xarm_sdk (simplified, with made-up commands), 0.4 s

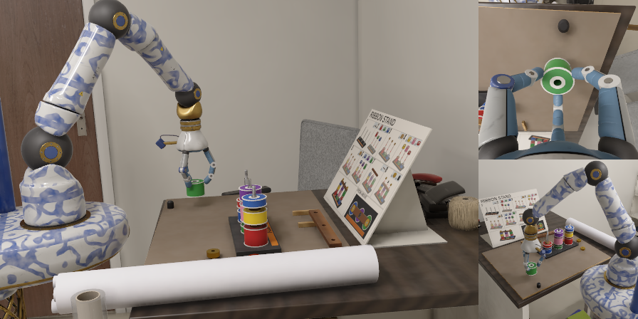R 451 178 91, 1 0 -100, 72 70 1, 50, tips 0 -34 146, 28 16 146, -28 16 146. Base. Camera 68 -1286 449, 33 92 -20, 94 -35 -5
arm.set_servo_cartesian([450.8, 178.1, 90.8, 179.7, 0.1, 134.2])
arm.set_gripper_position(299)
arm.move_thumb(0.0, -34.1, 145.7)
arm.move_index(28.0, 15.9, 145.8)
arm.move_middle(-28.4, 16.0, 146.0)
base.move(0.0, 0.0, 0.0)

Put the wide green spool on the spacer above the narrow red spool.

arm.set_servo_cartesian([473.9, 102.7, 141.8, 179.8, 0.1, 134.2])
arm.set_gripper_position(212)
arm.move_thumb(0.0, -24.6, 142.7)
arm.move_index(14.3, 9.0, 141.1)
arm.move_middle(-14.5, 8.9, 141.0)
base.move(0.1, 0.1, 0.0)
